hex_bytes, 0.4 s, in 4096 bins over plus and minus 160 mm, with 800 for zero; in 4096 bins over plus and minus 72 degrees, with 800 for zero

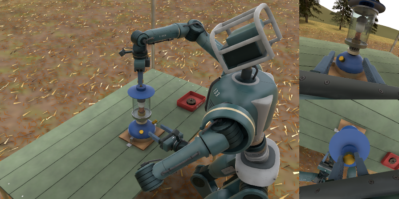R -44 674 1166, 0 100 -1, 4 1 100, 27. L 34 884 1045, -69 0 72, 72 0 69, 70. Base. Camera 1015, 0 56 83, 100 0 0

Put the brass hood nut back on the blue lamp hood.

7F3804840800800800FF97F07FA8078008008005C4800800800
